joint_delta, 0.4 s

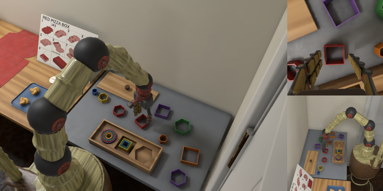R joints 20 12 40 97 0 32 8, 497 -174 62, -1 0 -100, -48 -88 1, 72. Torso joints 266. Base. Camera -272 -452 1253, 59 21 -78, 34 -94 0

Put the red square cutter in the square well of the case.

R499514513497502471500482 B500500500
